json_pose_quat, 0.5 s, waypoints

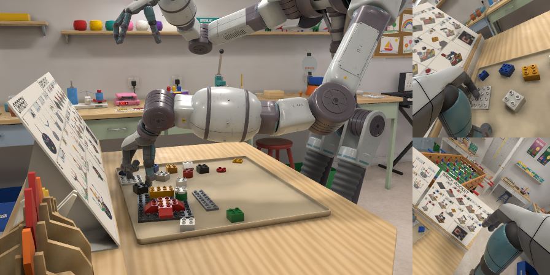R 648 -300 427, 0 0 -100, 100 0 0, 119, tips 21 -14 152, 30 130 154, 6 130 155. L 774 71 22, 2 -3 -100, -38 92 -4, 41, tips 22 -16 146, 22 -102 147, 8 -54 93. Camera 1064 1140 390, -42 -88 -22, -90 43 -1
{"right": {"position": [0.648, -0.300, 0.427], "rotation": [0.001, 0.707, 0.708, -0.001], "gripper": 0.119, "thumb": [0.021, -0.014, 0.152], "index": [0.030, 0.130, 0.154], "middle": [0.006, 0.130, 0.155]}, "left": {"position": [0.774, 0.071, 0.022], "rotation": [0.008, -0.193, 0.981, -0.019], "gripper": 0.041, "thumb": [0.022, -0.016, 0.146], "index": [0.022, -0.102, 0.147], "middle": [0.008, -0.054, 0.093]}}

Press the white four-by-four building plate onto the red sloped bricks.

{"right": {"position": [0.650, -0.300, 0.427]}, "left": {"position": [0.768, 0.078, 0.018], "rotation": [-0.001, -0.190, 0.982, 0.000], "gripper": 0.039, "index": [0.022, -0.098, 0.148]}}
